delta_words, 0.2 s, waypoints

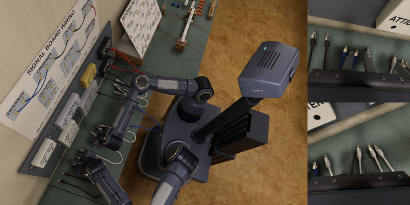R -151 1130 287, -46 82 35, 61 0 79, 24. L -221 1119 159, -50 81 32, 32 -17 93, 24. Base. Camera 1985, 14 91 40, 99 -15 0

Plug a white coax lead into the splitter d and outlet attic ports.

R left 15 down 30 away 10 tipaway 0 close 3 B500500500
